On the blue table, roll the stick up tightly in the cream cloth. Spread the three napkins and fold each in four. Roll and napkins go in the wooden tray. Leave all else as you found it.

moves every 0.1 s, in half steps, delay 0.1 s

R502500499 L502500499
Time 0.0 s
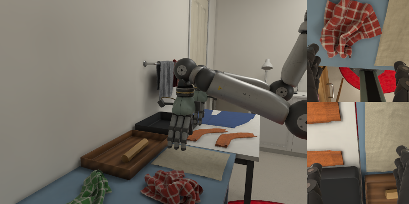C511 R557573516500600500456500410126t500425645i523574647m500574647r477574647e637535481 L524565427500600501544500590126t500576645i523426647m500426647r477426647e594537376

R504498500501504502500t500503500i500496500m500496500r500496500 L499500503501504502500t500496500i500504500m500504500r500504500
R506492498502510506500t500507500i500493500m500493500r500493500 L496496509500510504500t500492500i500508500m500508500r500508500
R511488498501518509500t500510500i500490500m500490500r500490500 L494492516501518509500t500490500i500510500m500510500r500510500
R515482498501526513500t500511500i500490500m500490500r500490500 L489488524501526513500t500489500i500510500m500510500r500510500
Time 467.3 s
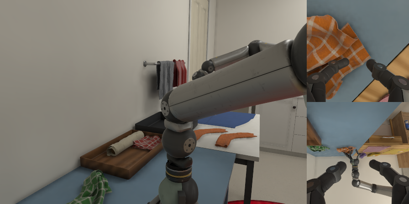C511 R554558510485558420598500481040t500470645i523602629m500528647r477602629e642485555 L512603362501600499600499503030t500524645i523398629m500477646r477399630e550500309

L502520500
L502514500
L502510500
L502506500
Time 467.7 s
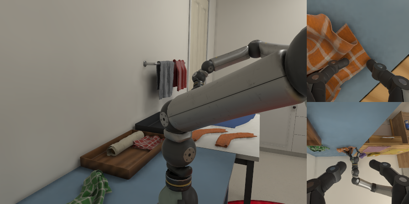C511 R554558510485558420598500481040t500470645i523602629m500528647r477602629e642485555 L512607362501600499600499503030t500524645i523398629m500477646r477399630e550501310

hold
hold
L500506500t500497500m500503500
L498506498t500495500m500504500
L496506499m500504500
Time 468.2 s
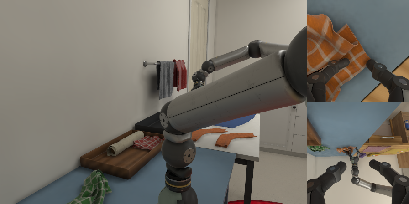C511 R554558510485558420598500481040t500470645i523602629m500528647r477602629e642485555 L511607362501600499600499503027t500523645i523398629m500479646r477399630e550501310

L496506499t500495500m500504500
L496506499t500496500m500504500
L496506499t500496500m500504500
L496506499t500496500m500504500
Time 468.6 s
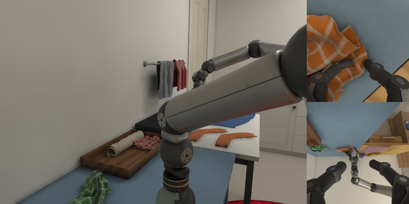C511 R554558510485558420598500481040t500470645i523602629m500528647r477602629e642485555 L510607362501600499600499503017t500519645i523398629m500484646r477399630e549501311

L496506499t500496500m500504500
L496506499t500496501m500504501
L495506497m500504501
L495506497t500496501m500504501
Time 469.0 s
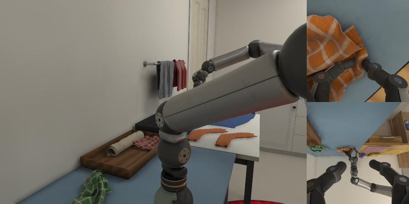C511 R554558510485558420598500481040t500470645i523602629m500528647r477602629e642485555 L509607362501600500600499503008t500515645i523398629m500488646r477399630e549501311

L496506499t500496500m500505500
Lt500495500m500505500
Lt500495500m500505500
L502506498m500505500
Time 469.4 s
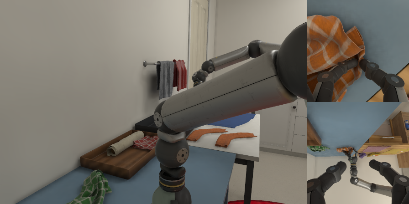C511 R554558510485558420598500481040t500470645i523602629m500528647r477602629e642485555 L508607362501600500600499503000t500511645i523398629m500493647r477399630e548501311

Lt500501500m500506500
Lt500497499m500505498
Lt500492497i500503503m500511495r500501501
L503506497t500487495i500506505m500516491r500504504
L508490500500500502500i500506505m500518491r500508506
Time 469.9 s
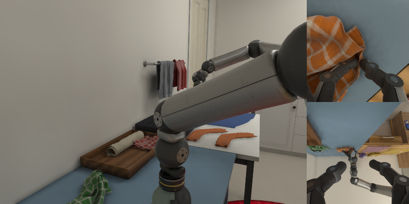C511 R554558510485558420598500481040t500470645i523602629m500528647r477602629e642485555 L508607362500600500600500503000t500511645i523400631m500494647r477400631e548501311

L513470503501500506500t500487495i500506505r500508506
L515446513499502506500i500506505r500506505
L515430523499504504500i500506505r500507504
L512426530501504504500i500506504r500507504
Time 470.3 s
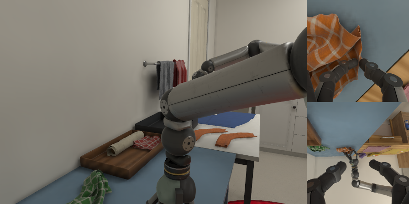C511 R554558510485558420598500481040t500470645i523602629m500528647r477602629e642485555 L511596364497600500600503502000t500511646i523407637m500494647r477408638e551498308

L511428534500506502500i500504503r500506504e495472507
L510428537500506500500i500503502r500507504e486468521
L508430539498506500500i500503502r500507504e483468524
L511432541500506500500i500501501r500504502e483458528
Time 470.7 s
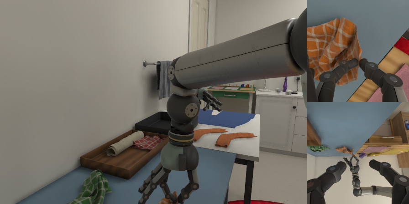C511 R554558510485558420598500481040t500470645i523602629m500528647r477602629e642485555 L512580372495600500600505497000t500511646i523411640m500493647r477417643e550493310

L511434543500506500500i500501501r500503501e484446532
L510434545500506500500r500503501e485440536
L508432547i500500499e488434539
L506434548500504498500i500499499r500503501e489436543
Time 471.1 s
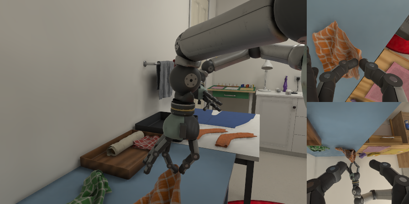C511 R554558510485558420598500481040t500470645i523602629m500528647r477602629e642486555 L514565382495600500600505494000t500511646i523413641m500493647r477421644e547480317

L504434548500506498500i500500499e491434547
L504436548502506498500i500505503e496434548
L504440550502504500500e501434551
L505440552500504500500i500506503e501442551
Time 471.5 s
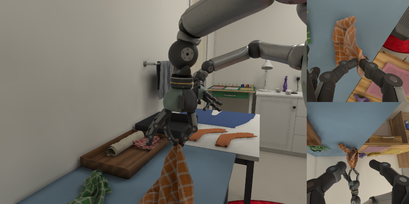C511 R554558510485558420598500481040t500470645i523602629m500528647r477602629e642485555 L515551393496600500599504490000t500511646i523415642m500493647r477423645e547466326

L505440554500506498500e499452553
L506444556500506498500e504444558
L506446558i500503501e508444558
L508446560502504500500i500503501e508456556
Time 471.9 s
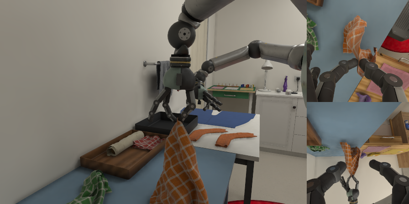C511 R554558510485558420598500481040t500470645i523602629m500528647r477602629e642485555 L516538405497600500599503486000t500511646i523420644m500493647r477423645e548454338

L511448561504504499500e505468552
L511452561505504497500e503472551
L509456561507502496500e502476549
L512458565507502496500e507474552
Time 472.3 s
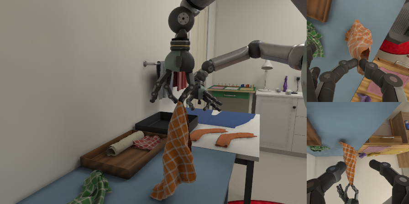C511 R554558510485558420598500481040t500470645i523602629m500528647r477602629e642485555 L518527420498600503599502484000t500511646i523422645m500493647r477423645e549448348

L512458567508502498500e518466556
L514460567506502499500e518468556
L514462567505502497500e510478557
L514468565507502496500e505488554
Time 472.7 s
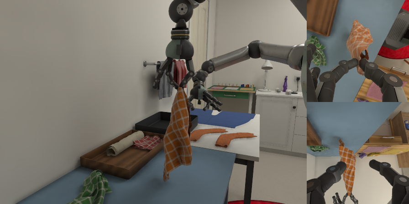C511 R554558510484558420598500481040t500470645i523602629m500528647r477602629e642485555 L520517435501600508598501482000t500511646i523422645m500493647r477423645e552442360

L513470563508502498500
L512476555506502499500
L512480547504502499500
L510486537504502499500
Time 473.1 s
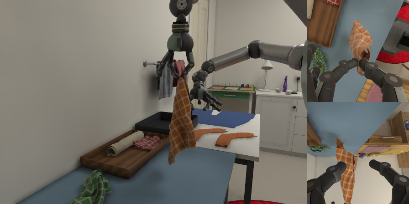C511 R554558510485558420598500481040t500470645i523602629m500528647r477602629e642486555 L523512448502599511598500481000t500511646i523422645m500494647r477423645e553440370

L508490529
L506494517504500499500
L504496507
L500498502
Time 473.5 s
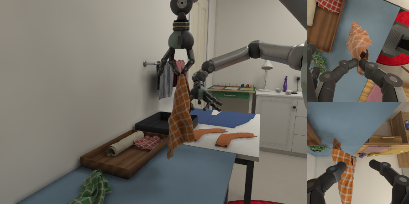C511 R554558510485558420598500481040t500470645i523602629m500528647r477602629e642486555 L524510453503599513598500480000t500511646i523422645m500494647r477423645e553440373

hold
hold
hold
hold
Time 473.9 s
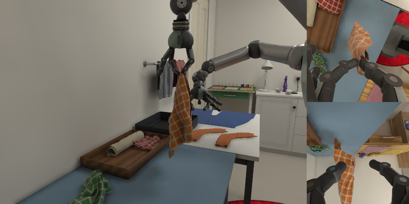C511 R554558510485558420598500481040t500470645i523602629m500528647r477602629e642486555 L524509454503599514598500480000t500511646i523422645m500494647r477423645e554440374

L503502495
L503502493
L503502493
hold
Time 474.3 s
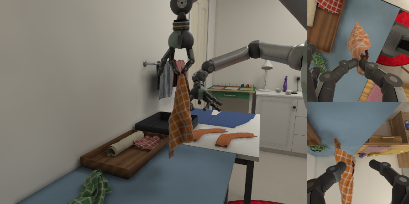C511 R554558510485558420598500481040t500470645i523602629m500528647r477602629e642486555 L524510453503599514598500480000t500511646i523422645m500494647r477423645e553440373

L501502496
hold
hold
hold
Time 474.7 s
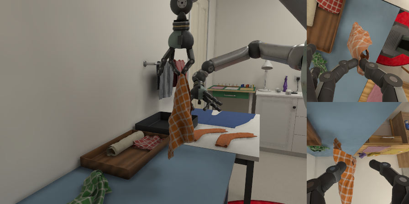C511 R554558510485558420598500481040t500470645i523602629m500528647r477602629e642486555 L524510453503599514598500480000t500511646i523422645m500494647r477423645e553440373

hold
hold
hold
hold
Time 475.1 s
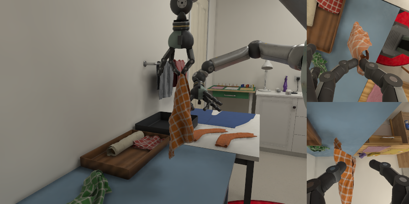C511 R554558510485558420598500481040t500470645i523602629m500528647r477602629e642486555 L524510453503599514598500480000t500511646i523422645m500494647r477423645e553440373

hold
hold
hold
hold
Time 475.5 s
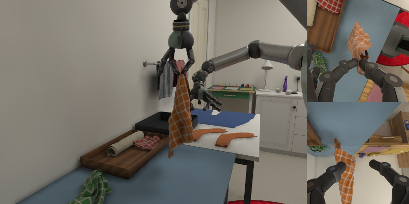C511 R554558510485558420598500481040t500470645i523602629m500528647r477602629e642486555 L524510453503599514598500480000t500511646i523422645m500494647r477423645e553440373

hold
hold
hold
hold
